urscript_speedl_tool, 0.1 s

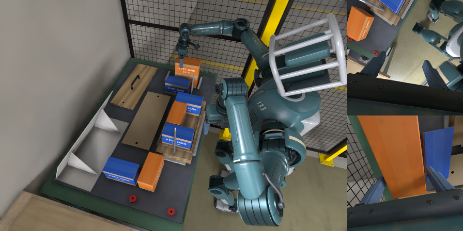R 71 797 1048, 0 100 0, -24 0 -97, 90. L 171 601 396, 0 100 0, 100 0 9, 82. Base. Camera 985, 1 79 61, 100 -1 0

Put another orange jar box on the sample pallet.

speedl(in_tool([0.000, 0.000, 0.000, -0.01, -0.04, 0.00]), a=5) # right
rq_move(88) # right
speedl(in_tool([0.000, 0.000, 0.000, 0.00, 0.00, 0.00]), a=5) # left
rq_move(66) # left
set_base([0.000, 0.000, 0.00])
